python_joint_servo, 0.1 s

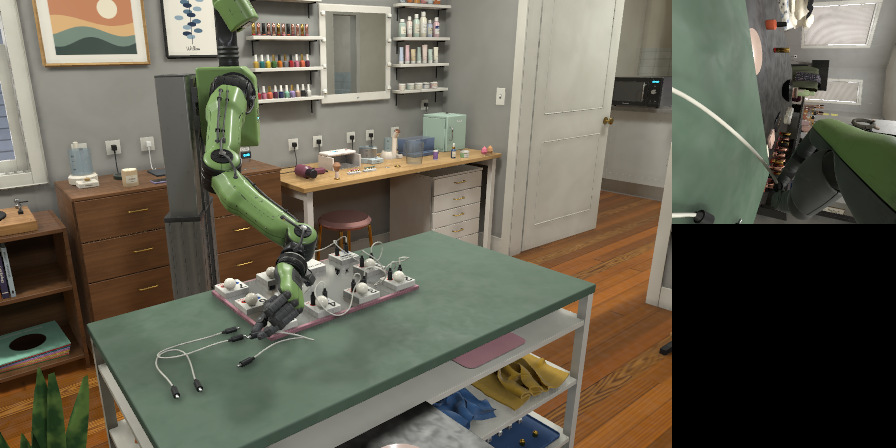R joints -11 63 51 -63 43, 171 -822 926, -71 -43 -56, 48 -88 7, 0, tips 14 36 124, 16 58 126, 6 44 65, -10 43 58. Torso joints 783. Base. Camera 259 -1743 1415, 6 95 -29, 100 -7 -2
arm.servo_j([-0.193, 1.097, 0.898, -1.098, 0.750])
arm.gripper.move(0.000)
arm.move_thumb(0.014, 0.036, 0.124)
arm.move_index(0.016, 0.058, 0.126)
arm.move_middle(0.006, 0.044, 0.065)
arm.move_ring(-0.010, 0.043, 0.058)
torso.move(0.783)
base.move(0.000, 0.000, 0.000)

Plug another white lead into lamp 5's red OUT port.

arm.servo_j([-0.174, 1.109, 0.900, -1.159, 0.702])
arm.move_thumb(0.015, 0.044, 0.122)
arm.move_index(0.018, 0.049, 0.123)
arm.move_ring(-0.010, 0.043, 0.057)
